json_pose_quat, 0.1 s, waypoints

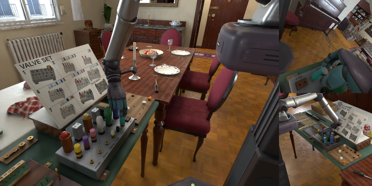R 475 44 139, -12 13 -98, -63 76 18, 28, tips 15 25 125, 23 69 126, 6 69 125, -10 41 66, -21 39 59. Base. Camera 183 541 558, 34 -81 -49, -92 -40 2
{"arm": {"position": [0.475, 0.044, 0.139], "rotation": [0.032, 0.336, -0.938, -0.083], "gripper": 0.028, "thumb": [0.015, 0.025, 0.125], "index": [0.023, 0.069, 0.126], "middle": [0.006, 0.069, 0.125], "ring": [-0.010, 0.041, 0.066], "little": [-0.021, 0.039, 0.059]}, "base": [0.000, 0.000, 0.000]}

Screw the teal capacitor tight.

{"arm": {"rotation": [0.033, 0.340, -0.936, -0.083], "thumb": [0.015, 0.026, 0.124], "index": [0.023, 0.068, 0.126], "middle": [0.006, 0.068, 0.125], "ring": [-0.010, 0.041, 0.065]}, "base": [0.000, 0.000, -0.001]}
